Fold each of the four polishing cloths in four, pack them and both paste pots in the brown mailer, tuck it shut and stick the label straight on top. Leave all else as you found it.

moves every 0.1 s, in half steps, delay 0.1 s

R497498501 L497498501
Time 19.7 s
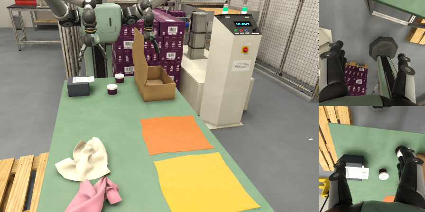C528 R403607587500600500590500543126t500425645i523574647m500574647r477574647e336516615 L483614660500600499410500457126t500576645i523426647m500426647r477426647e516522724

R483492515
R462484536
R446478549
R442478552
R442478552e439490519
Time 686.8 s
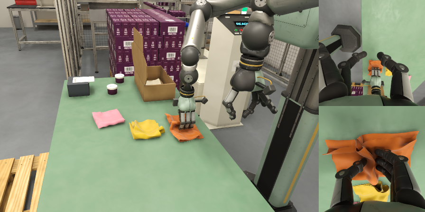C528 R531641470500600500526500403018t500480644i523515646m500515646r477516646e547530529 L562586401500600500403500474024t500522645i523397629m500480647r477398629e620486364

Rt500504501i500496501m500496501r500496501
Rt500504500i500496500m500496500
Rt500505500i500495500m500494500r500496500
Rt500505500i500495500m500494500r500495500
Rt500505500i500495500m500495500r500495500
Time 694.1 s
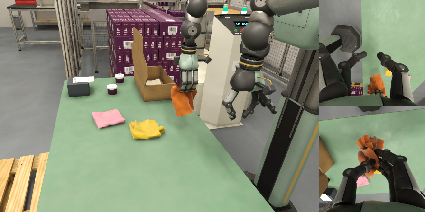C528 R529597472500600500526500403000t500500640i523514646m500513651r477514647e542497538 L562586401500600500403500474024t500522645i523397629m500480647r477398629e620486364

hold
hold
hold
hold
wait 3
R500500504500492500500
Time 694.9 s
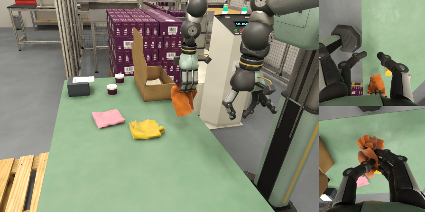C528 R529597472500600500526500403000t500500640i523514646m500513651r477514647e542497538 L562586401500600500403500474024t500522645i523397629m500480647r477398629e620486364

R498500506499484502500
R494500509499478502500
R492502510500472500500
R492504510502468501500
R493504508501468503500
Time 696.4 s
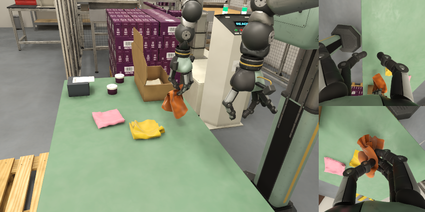C528 R522602476497600501586503449000t500500640i523514646m500513651r477514647e543493537 L562586401500600500403500474024t500522645i523397629m500480647r477398629e620486364

R493508508501468503500
R493508508501470503500
R493508508499470502500
R493510508499468502500
R493512508500468504500
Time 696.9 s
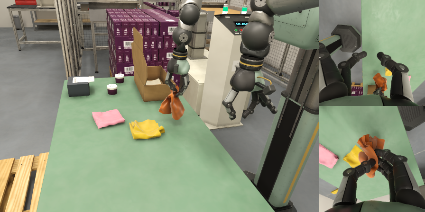C528 R519605478496600501598504479000t500500640i523514646m500513651r477514647e543493537 L562586401500600500403500474024t500522645i523397629m500480647r477398629e620486364

R493512508500468504500
R493512506499470504500e496516505
R493514506499468504500e496518505
R494516509501468503500e499512497
R493514508501470503500
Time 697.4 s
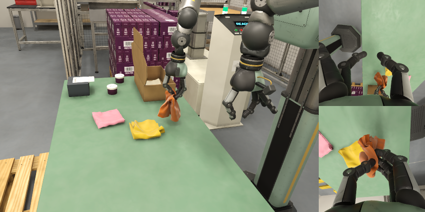C528 R517608479493600499600507506000t500500640i523514646m500513651r477514647e543494538 L562586400500600500403500474024t500522645i523397629m500480647r477398629e620486364

R493510506499476504500
R498508506499482504500e497512507
R509510506e496520511
R519514507499498504500e496522511
R530520510497500507500e496516516
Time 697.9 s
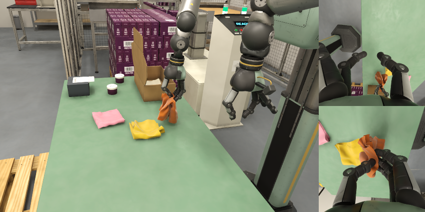C528 R516612480491600497596509526000t500500640i523514646m500513651r477514647e542497539 L562586400500600500403500474024t500522645i523397629m500480647r477398629e620486364

R540524514497500512500e495526517
R545524516497500512500e495532524
R548522515496500511500e496526520
R546520514496502511500e497522512
R546518514497500512500
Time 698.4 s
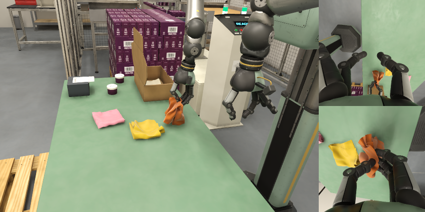C528 R527619483481598494595520526000t500500640i523514646m500513651r477514647e541504546 L562586401500600500403500474024t500522645i523397629m500480647r477398629e620486364

R546522514497500512500
R547524512496500511500
R545526512496500511500
R543528515497500514500
R542528515497500514500e502540494
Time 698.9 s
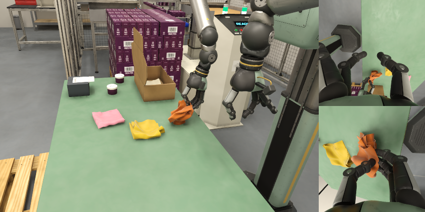C528 R538625486471595492592530525000t500500640i523514646m500513651r477514647e541508545 L562586400500600500403500474024t500522645i523397629m500480647r477398629e620486364

R542528513497500514500e504554500
R542528513497500514500
R542530513497500514500
R542530513497502514500e509554488
R542528515496500516500e515568500
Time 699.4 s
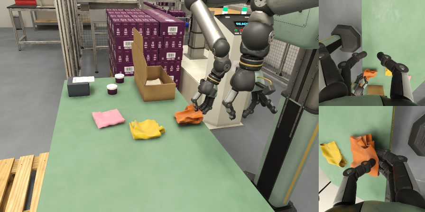C528 R548633489459591489587542524000t500500640i523514646m500513651r477514647e542520543 L562586401500600500403500474024t500522645i523397629m500480647r477398629e620486364

R538526513495500517500e517566496
R534524512495500517500e522566494
R527518509497500514500e520556499
R519512506496500511500e515542506
R509506504
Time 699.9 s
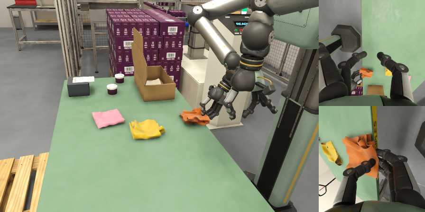C528 R557640491447584486581555522000t500500640i523514646m500513651r477514647e547538542 L562586401500600500403500474024t500522645i523397629m500480647r477398629e620486364

hold
R501498503
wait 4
Rt500498501m500488495
Rt500482504m500507499
hold
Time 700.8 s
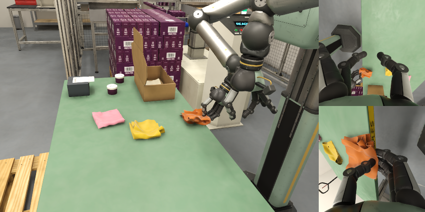C528 R558641491445582485579557522000t500500640i523514646m500513651r477514647e548541543 L562586401500600500403500474024t500522645i523397629m500480647r477398629e620486364

Rt500481504m500505499
Rt500484502m500500498
Rm500497497
hold
hold
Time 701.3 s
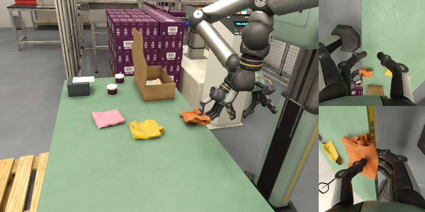C528 R558641491445582485579557522021t500476644i523514646m500515647r477514647e548541543 L562586401500600500403500474024t500522645i523397629m500480647r477398629e620486364

hold
hold
R501500503499502504500
R499502502500502506500
R500504500499500508500
R500504500497500507500
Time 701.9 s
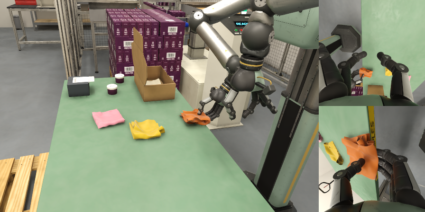C528 R558641491443581485578559521023t500474645i523514646m500515647r477514647e549543542 L562586401500600500403500474024t500522645i523397629m500480647r477398629e620486364

R499504502497500507500
R499502502497500507500
hold
hold
R502498501
